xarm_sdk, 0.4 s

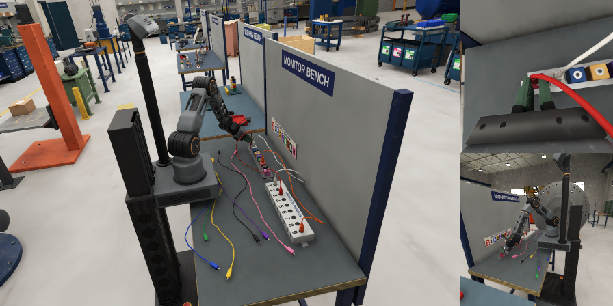R 437 377 70, 72 -1 -70, -1 -100 0, 13. Base. Camera 104 -1137 853, 12 86 -49, 98 -18 -8
arm.set_servo_cartesian([437.2, 376.6, 69.6, -179.9, -45.7, -0.7])
arm.set_gripper_position(114)
base.move(0.0, 0.0, 0.0)

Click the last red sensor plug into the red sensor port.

arm.set_servo_cartesian([436.7, 377.1, 49.3, -180.2, -43.2, -0.2])
arm.set_gripper_position(0)
base.move(-0.1, 0.0, 0.0)
